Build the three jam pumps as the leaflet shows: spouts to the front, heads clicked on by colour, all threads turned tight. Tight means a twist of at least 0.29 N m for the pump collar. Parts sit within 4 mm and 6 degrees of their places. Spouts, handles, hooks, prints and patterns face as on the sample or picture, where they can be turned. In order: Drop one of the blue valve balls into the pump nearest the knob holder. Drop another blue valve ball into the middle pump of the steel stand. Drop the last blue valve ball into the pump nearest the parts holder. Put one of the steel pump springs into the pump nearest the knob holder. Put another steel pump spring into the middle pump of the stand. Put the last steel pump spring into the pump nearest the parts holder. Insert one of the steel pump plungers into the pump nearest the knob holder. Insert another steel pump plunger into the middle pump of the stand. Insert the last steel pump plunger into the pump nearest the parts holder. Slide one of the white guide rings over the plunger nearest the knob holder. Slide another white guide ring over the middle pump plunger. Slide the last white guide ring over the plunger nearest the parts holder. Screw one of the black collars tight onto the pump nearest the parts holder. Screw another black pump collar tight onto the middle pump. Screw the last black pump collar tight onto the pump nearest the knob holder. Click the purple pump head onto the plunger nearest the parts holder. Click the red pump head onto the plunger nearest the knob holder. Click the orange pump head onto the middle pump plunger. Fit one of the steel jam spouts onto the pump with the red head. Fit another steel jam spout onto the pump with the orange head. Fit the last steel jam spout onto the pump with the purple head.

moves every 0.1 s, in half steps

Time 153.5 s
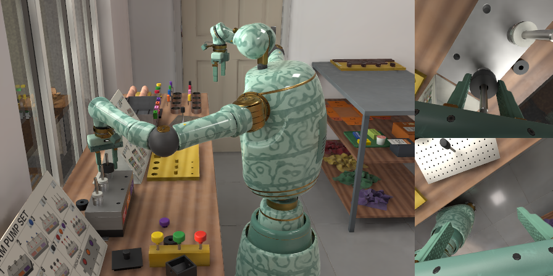C522 R514643794500600500533500594110e580615801 L413678613501600500409500459043e467631567

L501500498500608500500
L502500501500608500500
L502500501500610500500
L502500501500610500500
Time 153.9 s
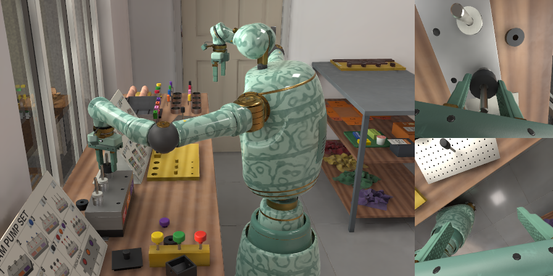C522 R514643794500600500533500594110e580615801 L413678613501600499413501549043e467628567

L500500500500608500500
L500500500500608500500
L500498500502610501500
L500498500502610501500
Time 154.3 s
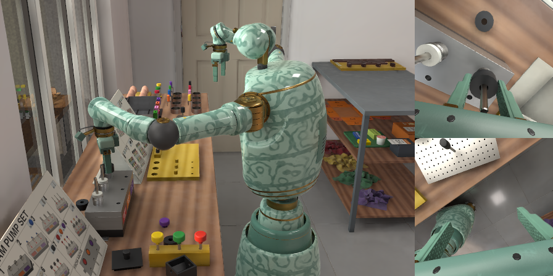C522 R514643794500600500533500594110e580615801 L413678613501600499478501598043e467625567

L500498500500608500500
L500498500500608500500
L500498500500608500500
L500498500500610500500
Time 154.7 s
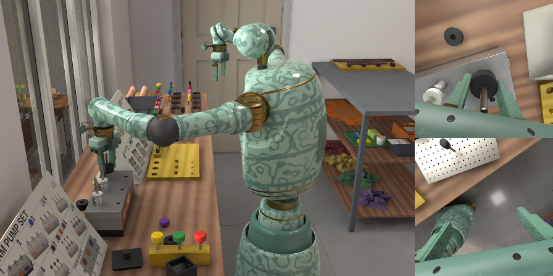C522 R514643794500600500533500594110e580615801 L413678613501600499549500587043e467623567

L500498500500610500500
L500498500500608500500
L500498500501608498500
L500498500500608500500
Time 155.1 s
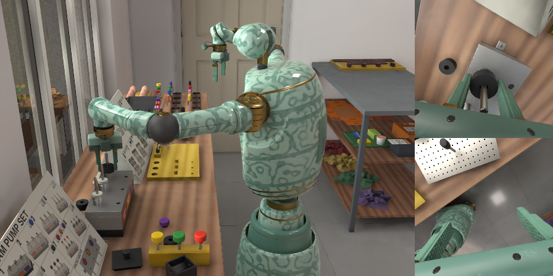C522 R514643794500600500533500594110e580615801 L413679613500600499597500522043e467620567

L500498500500610500500
L500498500500610500500
L500498500500608500500
L500498500500608500500
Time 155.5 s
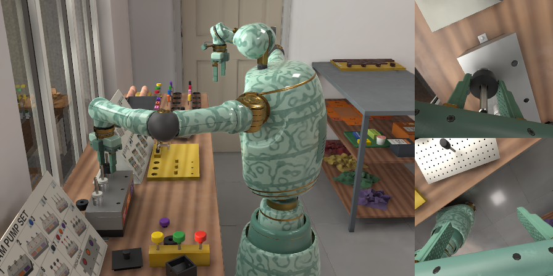C522 R514643794500600500533500594110e580615801 L413679613500600500582499443043e468618567

L500498500500610500500
L500498500500610500500
L500498500500600500500
L500498500500562500500
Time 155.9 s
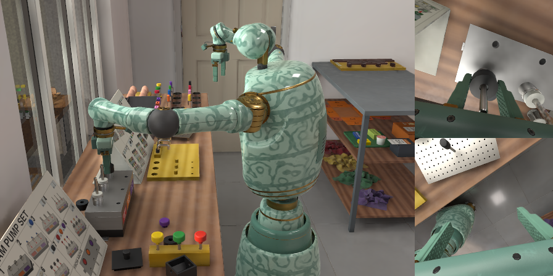C522 R514643794500600500533500594110e580615801 L413679613501600500513500401043e468617567

L500498500500522500500
hold
hold
L500496500500500500511
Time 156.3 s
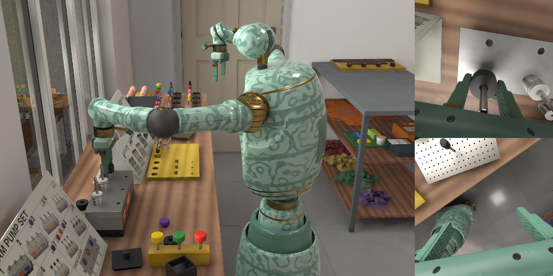C522 R514643794500600500533500594110e580615801 L413679613501600500495500400043e468616567

hold
hold
hold
L501500498500492500500
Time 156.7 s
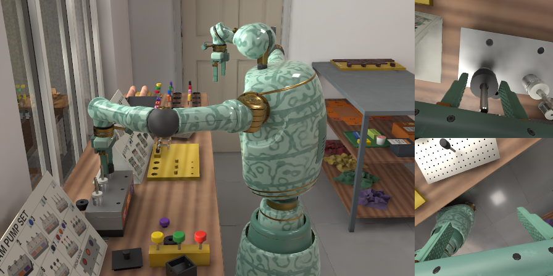C522 R514643794500600500533500594110e580615801 L413678613501600500496500400054e468616567

L501500498500454500500
L503500500500412500500
L503500500500394500500
L500500500500392500500
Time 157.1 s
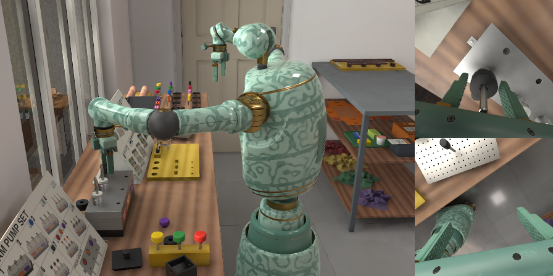C522 R514643794500600500533500594110e580615801 L413679613500600500557499418054e468618567

L500500500500390500500
L503500500500390500500
L501498498500392500500
L500500500500392500500
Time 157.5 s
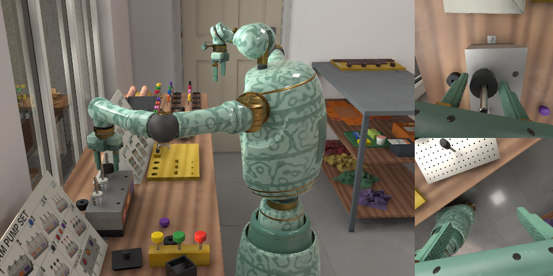C522 R514643794500600500533500594110e580615801 L413679613501600499599499488054e468620567

L500500500500392500500e500502500
L502500501500392500500
L502498501500390500500
L501498498500390500500
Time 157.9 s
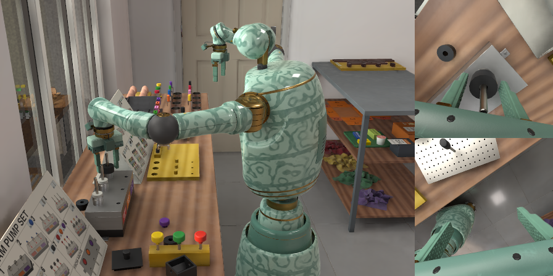C522 R514643794500600500533500594110e580615801 L413679614501600499582500557054e467621567

L501498498500392500500
L501500498500392500500
L500500500500390500500
L502500501500390500500
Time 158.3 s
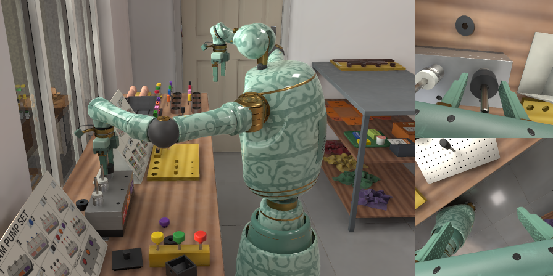C522 R514643794500600500533500594110e580615801 L413679613501600500502500600054e467624567

L502500501499392502500
L501500498500392500500
L501498498500392500500
L500498500498392499500
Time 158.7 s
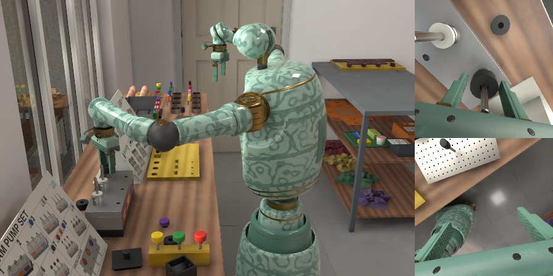C522 R514643794500600500533500594110e580615801 L413679613500600500435500576054e468627567

L502500501500392500500
L502500501500392500500
L501500498500390500500
L501500498500390500500
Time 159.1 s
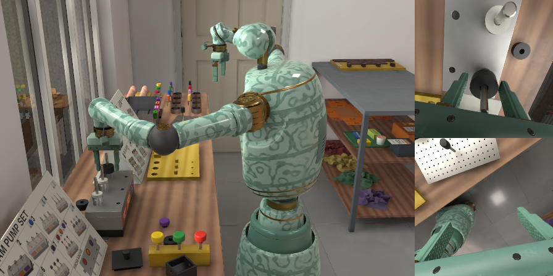C522 R514643794500600500533500594110e580615801 L413679613500600500400500491054e467630567

L500500500500392500500
L502500501500400500500
L503498500500438500500
L501498498
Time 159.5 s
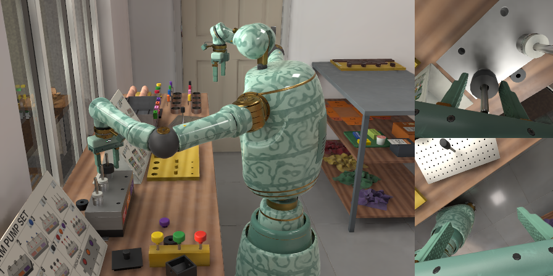C522 R514643794500600500533500594110e580615801 L413679613500600499422500438054e467632567

L501500498501498498500
hold
hold
L500498500500500500480
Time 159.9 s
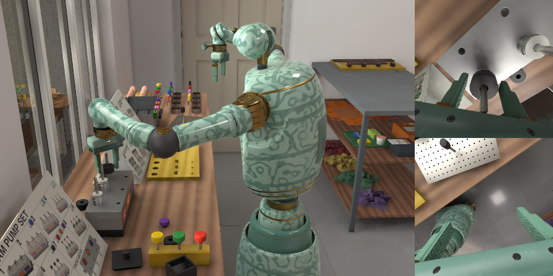C522 R514643794500600500533500594110e580615801 L413679613501600500422501438054e467633567

hold
hold
hold
L500498500499508502500
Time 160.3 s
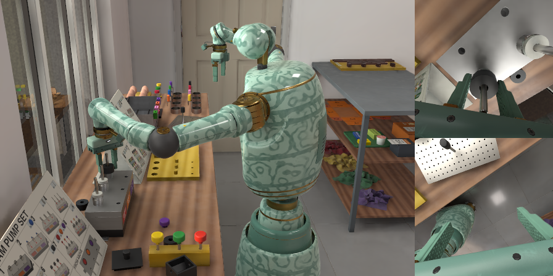C522 R514643794500600500533500594110e580615801 L413679613501600500421501438042e467632567

L500498500499546502500
L500498500500588500500
L500498500499606502500
L500498500500608503500
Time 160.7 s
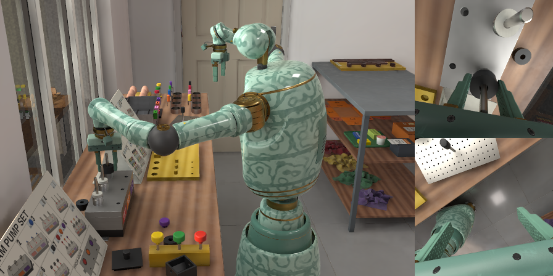C522 R514643794500600500533500594110e580615801 L413679613501600500400501499042e467630567

L502498501502608501500
L502498501502610501500
L502498501502610501500
L502498501502608501500
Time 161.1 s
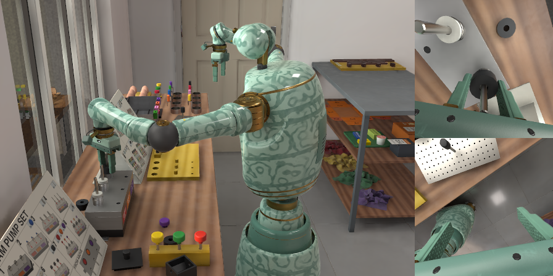C522 R514643794500600500533500594110e580615801 L413679613501600499432501573042e467627567

L502498501502608501500
L502498501502610501500
L502498501502610501500
L502498501502610501500
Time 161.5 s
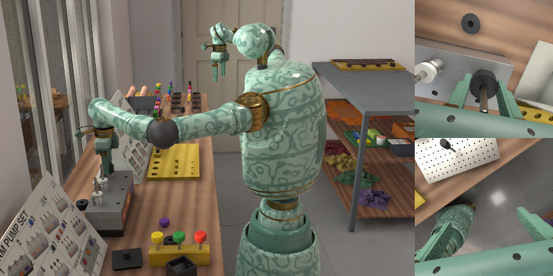C522 R514643794500600500533500594110e580615801 L413679613501600499499501600042e467625567

L502498501503608500500
L503498500503608500500
L503498500503610500500
L503498500501608498500
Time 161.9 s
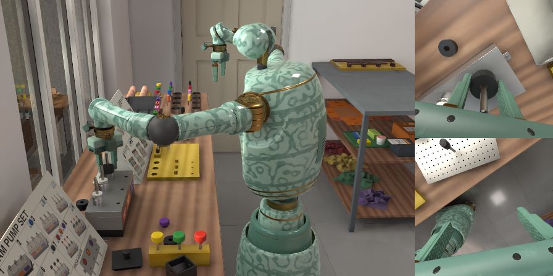C522 R514643795500600500533500594110e580615801 L413679613500600499580501560042e467622567

L503498500501608498500
L503498500501608498500
L501498498501610498500
L501496498501608498500
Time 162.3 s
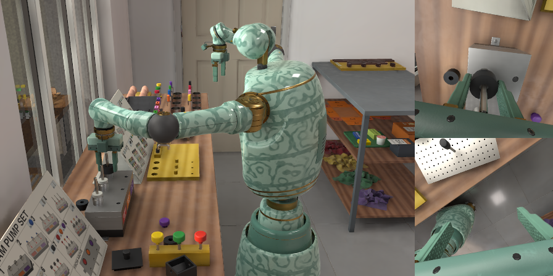C522 R514643795500600500533500594110e580615801 L413679613500600499600500491042e468620567

L501496498500608497500
L501496498500610497500
L501496498498610499500
L500496500498608499500
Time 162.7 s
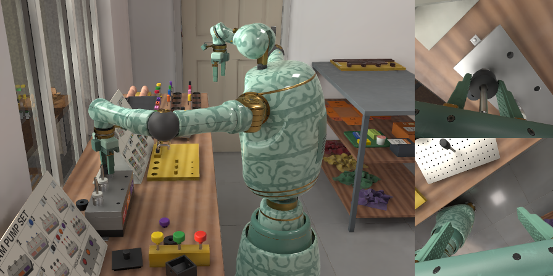C522 R514643794500600500533500594110e580615801 L413679613500600500551500414042e468618567

L500496500498608499500
L501496498498600499500
L501496498498562499500
L500496500498522499500
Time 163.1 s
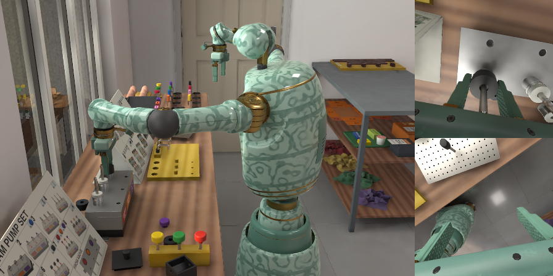C522 R514643794500600500533500594110e580615801 L413680613501600500495500400042e468617567

hold
hold
L500496500497500500511
hold
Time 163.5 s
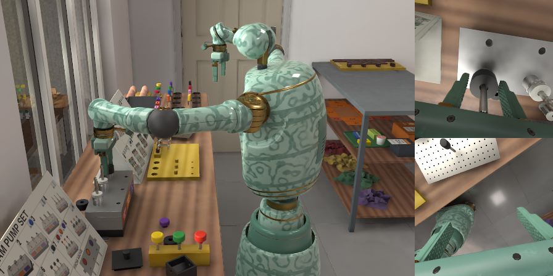C522 R514643794500600500533500594110e580615801 L413679613500600500494500400053e468617567

hold
L501500498500498500500
L501500498500492500500
L501500498500454500500
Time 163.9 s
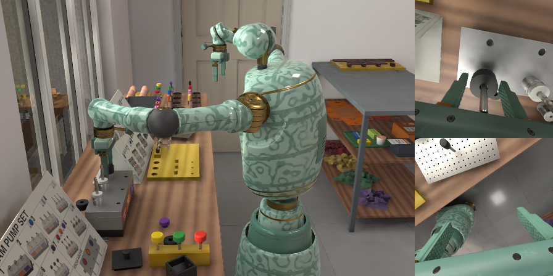C522 R514643794500600500533500594110e580615801 L413679613501600500497500400053e468617567

L502498501500412500500
L501500498500394500500
L501500498500392500500
L501500498500390500500e500502500
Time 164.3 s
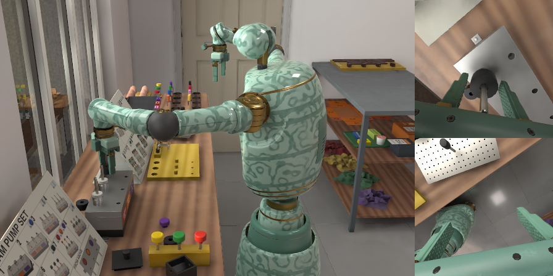C522 R514643794500600500533500594110e580615801 L413679613501600499565499424053e467619567

L502498501500390500500
L502498501500392500500
L501500498500392500500
L501500498500390500500
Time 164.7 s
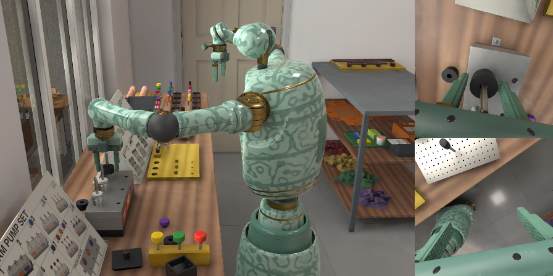C522 R514643794500600500533500594110e580615801 L413679613501600499600499509053e467620567

L500498500500392500500
L500500500500392500500
L502500501500390500500
L503500500499392502500
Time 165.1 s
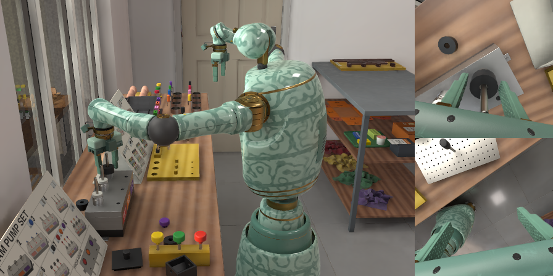C522 R514643795500600500533500594110e580615801 L413679613501600500568499573053e467622567

L501498498499392502500
L500498500500390500500
L500500500500390500500
L502500501500392500500
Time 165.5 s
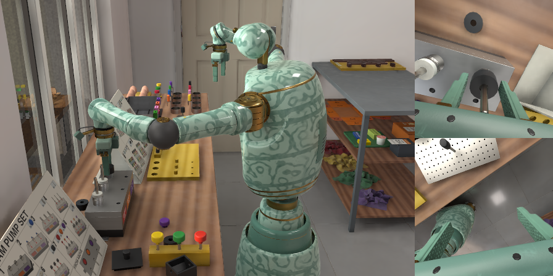C522 R514643794500600500533500594110e580615801 L413679613501600499491501600053e467625567

L503498500500392500500
L501500498500392500500
L500500500500392500500
L500500500500392500500
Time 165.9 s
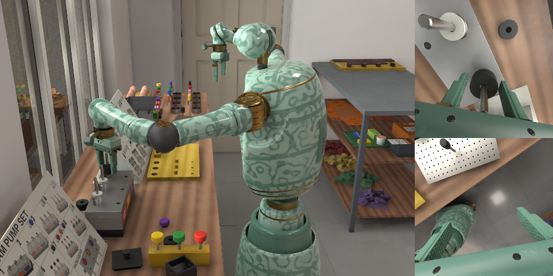C522 R514643794500600500533500594110e580615801 L413679613500600500415501552053e467628567

L503500500500392500500
L502500501500392500500
L500498500500398500500
L501498498500436500500
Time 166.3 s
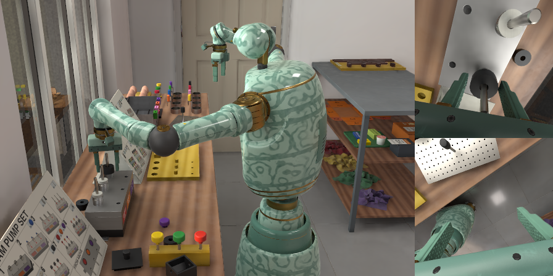C522 R514643794500600500533500594110e580615801 L413679613500600500402500478053e467631567

L501500498
hold
hold
hold
L502498501500500500481
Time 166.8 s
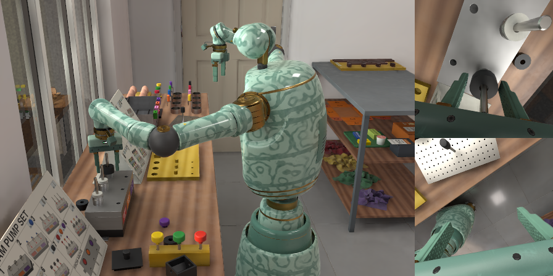C522 R514643794500600500533500594110e580615801 L413679613500600500403500475053e467631567

hold
hold
hold
L501498498501524498500
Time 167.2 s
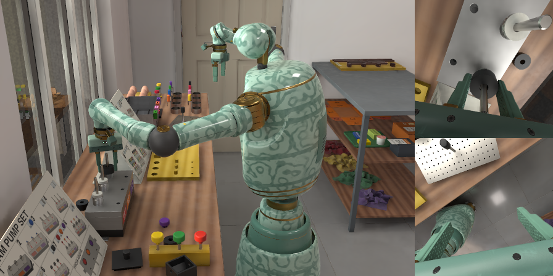C522 R514643794500600500533500594110e580615801 L413679613500600499403500475042e467631567

L501498498500568500500
L501498498500596500490
L501498498500606500500
L501498498500608500500
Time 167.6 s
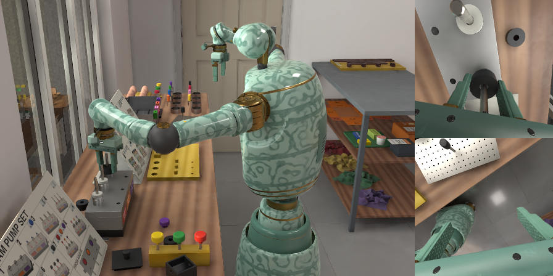C522 R514643795500600500533500594110e580615801 L413679613500600500412500548042e467629567

L501498498500608500500
L500498500500608500500
L500498500500610500500
L500498500500610500500
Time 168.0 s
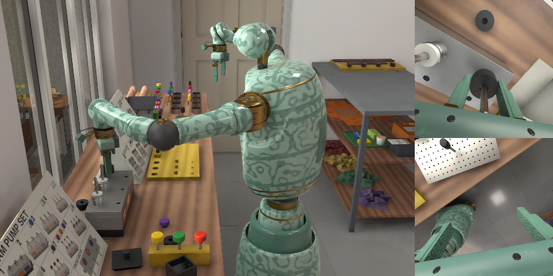C522 R514643794500600500533500594110e580615801 L413680613501600500466501594042e467626567

L500498500500608500500
L501498498500610500500
L500498500500610500500
L500498500500608500500
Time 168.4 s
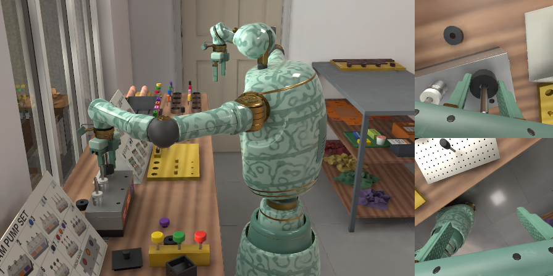C522 R514643795500600500533500594110e580615801 L413680613501600499554500584043e467624567

L500498500500612500500
L503498500502618501500
L501498498502622501500
L502498497500620500500
